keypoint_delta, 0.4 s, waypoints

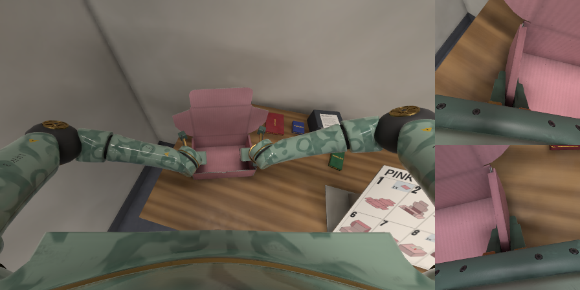R 136 609 349, -4 86 51, 100 0 7, 9. L -99 603 330, -3 84 54, 100 -1 7, 9. Base. Head 0 57. Camera 1437, 0 84 54, 100 0 0

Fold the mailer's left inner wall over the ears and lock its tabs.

R501508499504497505495497505 L494514501514499501492501499 B500500500 E501500
